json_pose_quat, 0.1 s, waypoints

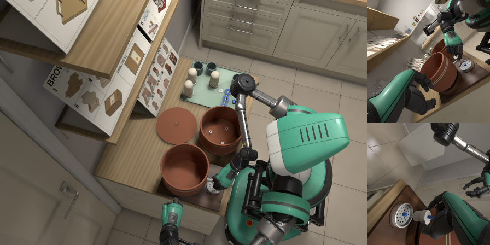R 362 131 131, 50 -7 -87, 12 99 -1, 24, tips 15 20 125, 15 73 125, 7 45 64, -10 41 57, -22 41 52. L 500 332 246, 18 -25 -95, -3 97 -26, 24, tips 15 -27 124, 24 -66 126, 7 -66 125, -10 -41 66, -22 -39 60. Base. Camera 396 550 1556, 12 -42 -90, -96 -27 0
{"right": {"position": [0.362, 0.131, 0.131], "rotation": [0.258, 0.058, 0.964, -0.022], "gripper": 0.024, "thumb": [0.015, 0.020, 0.125], "index": [0.015, 0.073, 0.125], "middle": [0.007, 0.045, 0.064], "ring": [-0.010, 0.041, 0.057], "little": [-0.022, 0.041, 0.052]}, "left": {"position": [0.500, 0.332, 0.246], "rotation": [0.090, -0.025, 0.987, -0.130], "gripper": 0.024, "thumb": [0.015, -0.027, 0.124], "index": [0.024, -0.066, 0.126], "middle": [0.007, -0.066, 0.125], "ring": [-0.010, -0.041, 0.066], "little": [-0.022, -0.039, 0.060]}, "base": [0.000, 0.000, 0.000]}

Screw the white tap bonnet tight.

{"right": {"position": [0.361, 0.130, 0.131], "rotation": [0.253, -0.147, 0.956, 0.035], "gripper": 0.027, "thumb": [0.015, 0.018, 0.125], "index": [0.016, 0.075, 0.125], "middle": [0.007, 0.044, 0.069], "ring": [-0.010, 0.040, 0.061], "little": [-0.022, 0.041, 0.054]}, "left": {"rotation": [0.092, -0.025, 0.987, -0.128], "index": [0.024, -0.067, 0.126], "middle": [0.007, -0.067, 0.125], "little": [-0.021, -0.039, 0.060]}, "base": [0.000, 0.001, 0.000]}
